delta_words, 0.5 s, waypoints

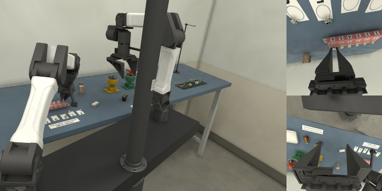R -21 347 963, 5 100 -4, -66 1 -75, 75. L -331 517 957, -43 78 46, -77 -5 -63, 13. Camera 554, 6 42 91, 99 -13 0

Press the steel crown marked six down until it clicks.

R right 0 tipaway 0 L down 1 near 1 tipaway 0 open 15
